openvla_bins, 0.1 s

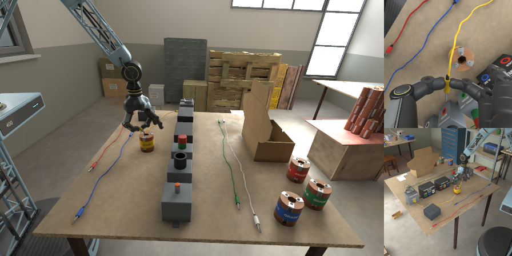R -252 6 893, -1 87 48, 78 -30 55, 5, tips 0 -17 157, 30 96 176, 0 12 159, -30 98 175. Base. Camera 1360, 4 -89 -46

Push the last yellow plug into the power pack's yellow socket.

139 122 143 130 108 116 0 128 128 128 128 128 128 128 128 128 128 128 128 128 128 128
